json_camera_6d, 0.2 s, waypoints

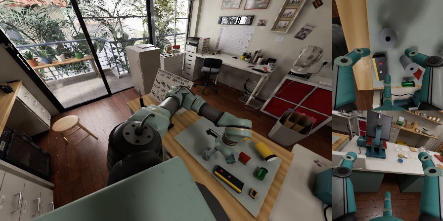R 445 612 -104, 83 -9 54, 41 77 -49, 142, tips 0 -82 147, 71 41 147, -71 41 147. L 272 225 573, 6 68 73, 29 -71 64, 88, tips 0 52 146, 45 -26 147, -45 -26 147. Base. Head 66 41. Camera 671, 0 -75 -66
{"right": {"position": [0.445, 0.612, -0.104], "rotation": [0.374, -0.631, -0.679, 0.407, 0.770, -0.492], "gripper": 0.142, "thumb": [0.000, -0.082, 0.147], "index": [0.071, 0.041, 0.147], "middle": [-0.071, 0.041, 0.147]}, "left": {"position": [0.272, 0.225, 0.573], "rotation": [-0.955, -0.176, 0.237, 0.290, -0.709, 0.643], "gripper": 0.088, "thumb": [0.000, 0.052, 0.146], "index": [0.045, -0.026, 0.147], "middle": [-0.045, -0.026, 0.147]}, "base": [0.000, 0.000, 0.000], "head": [1.158, 0.720]}

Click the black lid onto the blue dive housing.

{"right": {"position": [0.445, 0.612, -0.104], "rotation": [0.374, -0.631, -0.680, 0.407, 0.770, -0.491], "gripper": 0.142, "thumb": [0.000, -0.082, 0.147], "index": [0.071, 0.041, 0.147], "middle": [-0.071, 0.041, 0.147]}, "left": {"position": [0.292, 0.269, 0.553], "rotation": [-0.874, -0.321, 0.365, 0.486, -0.622, 0.614], "gripper": 0.088, "thumb": [0.000, 0.051, 0.146], "index": [0.046, -0.026, 0.147], "middle": [-0.045, -0.026, 0.147]}, "base": [0.000, 0.000, 0.000], "head": [1.158, 0.720]}
